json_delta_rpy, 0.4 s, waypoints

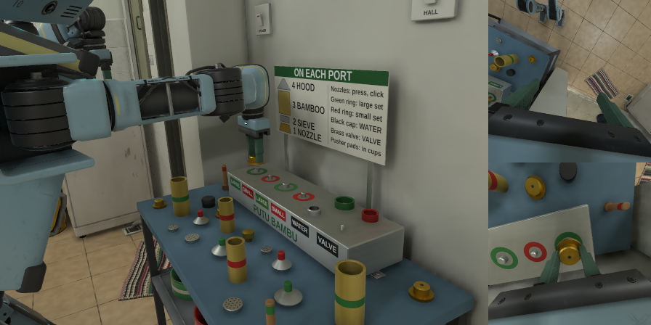R 642 -83 131, 1 -1 -100, 24 97 -1, 37. L 362 300 347, 0 1 -100, 0 100 1, 110. Base. Camera -90 -898 463, 61 73 -30, 75 -66 -7

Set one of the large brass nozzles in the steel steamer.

{"right": {"position": {"x": 0.5, "y": -1.9, "z": -22.9}, "rotation": {"roll": 0.1, "pitch": 0.2, "yaw": 0.1}, "grip": 0.24}, "left": {"position": {"x": 0.1, "y": 0.0, "z": -0.3}, "rotation": {"roll": -0.4, "pitch": 0.2, "yaw": 0.0}}, "base": {"forward": -0.3, "left": -0.3, "turn_left": 0.0}}
